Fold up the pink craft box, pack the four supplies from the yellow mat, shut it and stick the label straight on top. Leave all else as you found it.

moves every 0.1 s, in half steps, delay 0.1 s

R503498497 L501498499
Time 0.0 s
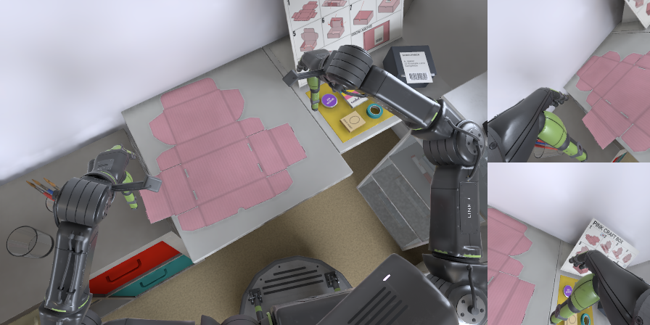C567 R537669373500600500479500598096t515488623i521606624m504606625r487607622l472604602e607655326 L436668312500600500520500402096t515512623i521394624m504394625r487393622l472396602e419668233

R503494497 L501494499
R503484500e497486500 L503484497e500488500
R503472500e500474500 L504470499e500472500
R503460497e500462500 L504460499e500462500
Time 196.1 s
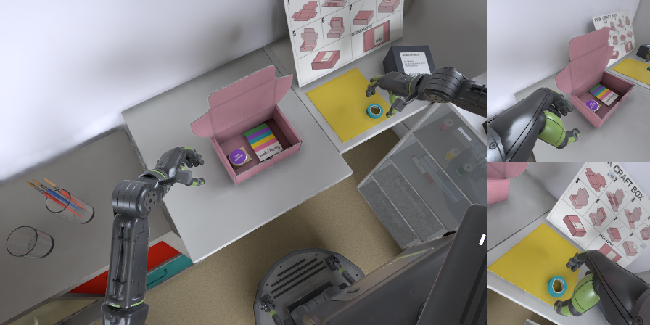C567 R597709387500600499450501587069t515504624i523589625m506589625r490540566l479539559e673654324 L469687324549587507516499401035t515478625i521429625m504428625r487428622l472426609e444675226

hold
R501516499
R501534499t500505500i500495500m500495500
R500538497
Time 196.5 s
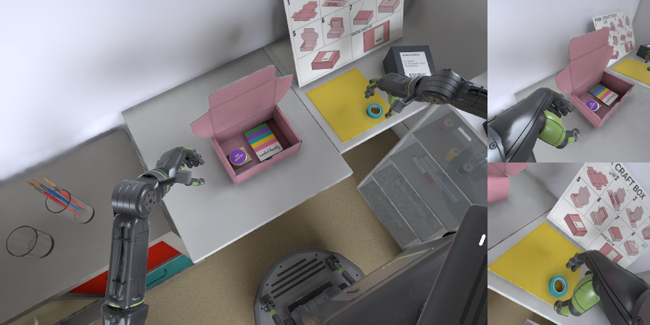C567 R597712387501600499450501587069t515505624i523589625m506589625r490540566l479539559e673655324 L469687324549587507516499401035t515478625i521429625m504428625r487428622l472426609e444675226

R499530499t500505500i500495500m500495500
R499520499t500505500i500495500m500495500e497502503
R500510497t500505500i500495500m500495500
R501504499i500495500m500495500
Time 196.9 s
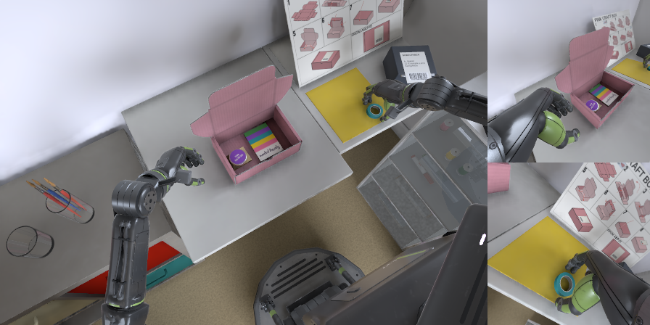C567 R597718387500600499450501587054t515512624i523581625m506581625r490540566l479539559e672656324 L469687324549587507516499401035t515478625i521429625m504428625r487428622l472426609e444674226

Rt500504500i500495500m500495500
R500500497t500504500i500495500m500495500
Rt500504500i500495500m500495500
Rt500504500i500495500m500496500
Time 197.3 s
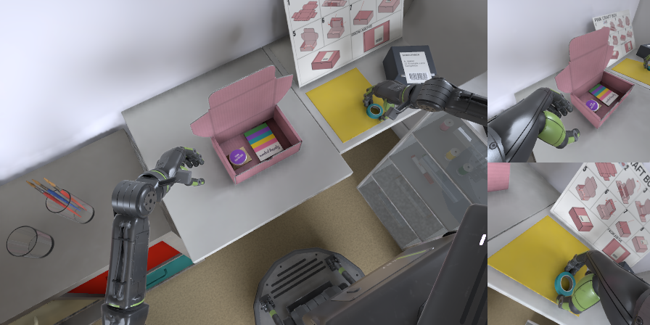C567 R597719387500600499450501587046t515516624i523577626m506576625r490540566l479539559e672657324 L469687324549587507516499401035t515478625i521429625m504428625r487428622l472426609e444674226

Rt500499500i500495500m500501500
Ri500495500m500501500
Ri500494500
Ri500494500
Ri500493499
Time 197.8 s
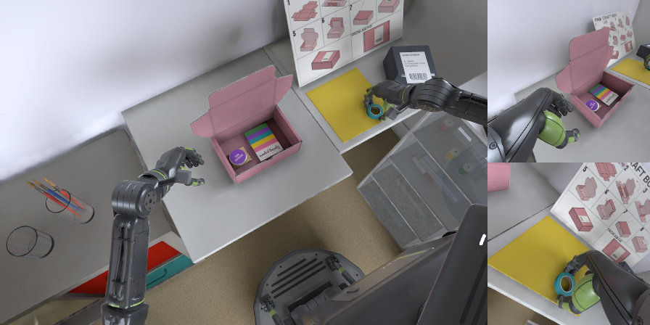C567 R597719387500600499450501587045t515515624i524573626m506576625r490540566l479539559e672657324 L469687324549587507516499401035t515478625i521429625m504428625r487428622l472426609e444674226

Rt500506500i500497499m500498500r500500499
Rt501513499i499495499m500495499r500500497l500500498
Rt501520497i499492498m500492498
R501494499i499491498r500500497l501500497
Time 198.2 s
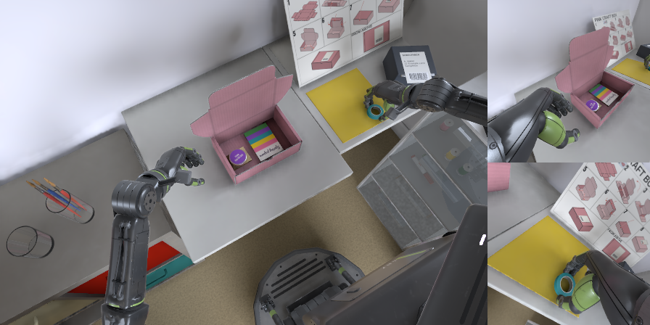C567 R597719387500600499450501587042t515516624i524572626m506574625r490540565l479539559e672657324 L469687324549587507516499401035t515478625i521429625m504428625r487428622l472426609e444674226

R500466500t501519497i499489498m500492498r500500497
R493434499t502518497r500500497l501501498
R469430489r500500497l501500498
R439440480r500500497l500500498
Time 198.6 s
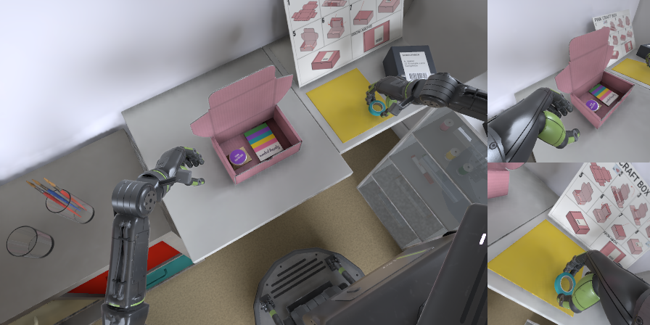C567 R596712387500600499450501587040t515517624i524572626m506574625r490540562l479540556e672655324 L469687324549587507516499401035t515478625i521429625m504428625r487428622l472426609e444674226

R408454472
R386464468r500501497l500500498
R376470464
R376472464l500501498e389542560
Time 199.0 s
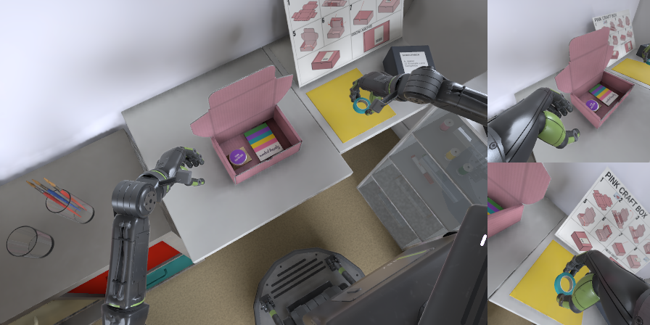C567 R578702381500600499450501587040t515517625i524572626m507573625r490540559l479540554e661664333 L469687324549587507516499401035t515478625i521429625m504428625r487428622l472426609e444674226

R378476460
R379480458r500501499
R379486456
R379492456r500501499l500501499
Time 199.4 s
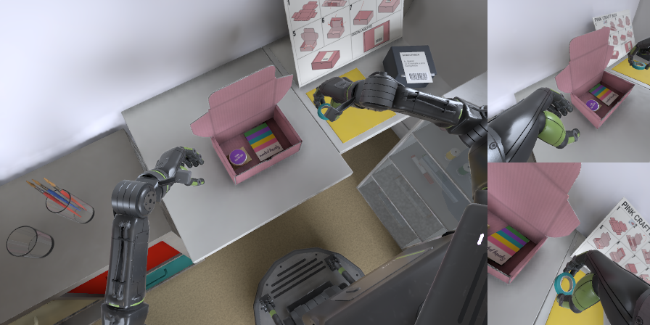C567 R550697373500600499450501587040t515517625i524572626m507573625r490541557l478541552e635672344 L469687324549587507516499401035t515478625i521429625m504428625r487428622l472426609e444675226

R378496454
R380500454e380500504
R396510458r499502499
R417520468
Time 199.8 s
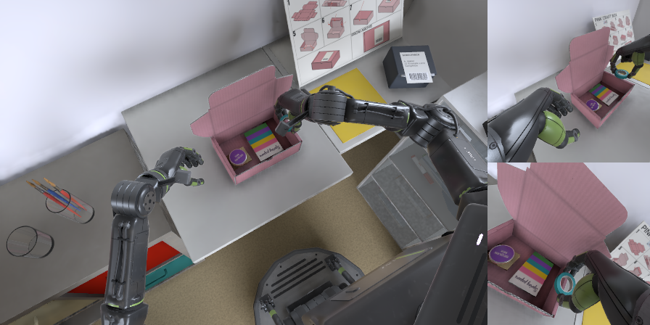C567 R523696363501600499450501587040t515517625i524572626m507573625r490541556l478542551e607674347 L469687324549587507516499401035t515478625i521429625m504428625r487428622l472426609e444674226

R452540481
R484556493
R500562500
R504556501t502514498i498492498m500494499
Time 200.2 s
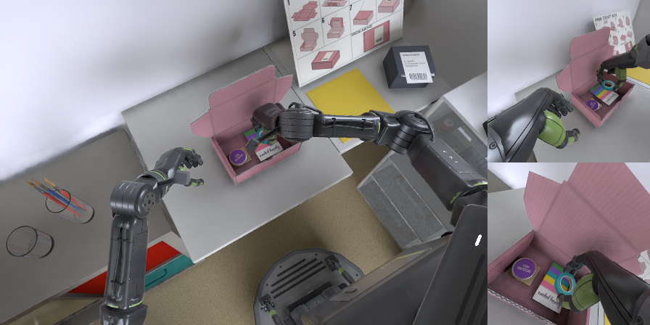C567 R510705358501600499450501587040t515517625i524572626m507573625r490543556l478542551e597678344 L469687324549587507516499401035t515478625i521429625m504428625r487428622l472426609e444674226

R504544499t501505500i499497500m500498500
R501530499t500499500i500501500m500501500
R501512499t500497500i501503500m500503500
Rt500495500i500505500m500505500
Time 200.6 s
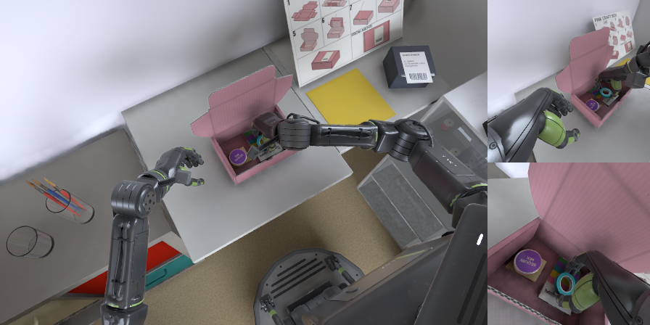C567 R511715358501600499450501587042t516516625i524572626m507574625r490543556l478542551e598683342 L469687324549587507516499401035t515478625i521429625m504428625r487428622l472426609e444674226

Rt500490499i500515499m500512500r500498504l501498502
R503498500t500494500i499511500m500509500r500499504l500499503
Rr500498507l501498506
Rt500501500i499500500m500501500r500500504
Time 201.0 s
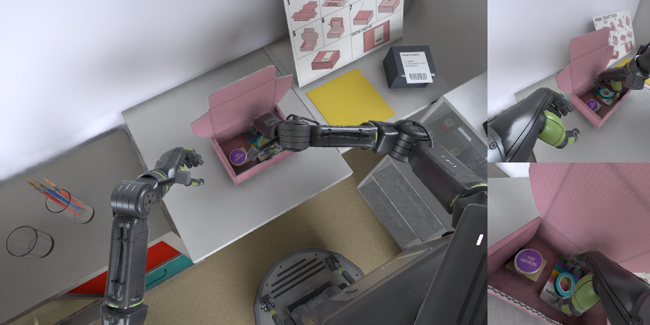C567 R511715358500600499450501587061t515508624i524585626m507584625r490542558l478540553e599683342 L469687324549587507516499401035t515478625i521429625m504428625r487428622l472426609e444674226

Ri500499500l501500502
Rr500500502l500500502
R504498499r500500502
R506498500l500499503
